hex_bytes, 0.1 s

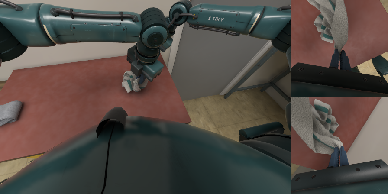R 0 326 480, -55 81 21, -76 -59 27, 5. L -20 331 306, -18 97 17, 71 25 -65, 7. Base. Camera 672, 0 83 56, 100 0 0

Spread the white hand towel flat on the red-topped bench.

7BF8A576981777E8B5FFF7A76EA73683581E87AF53800800800
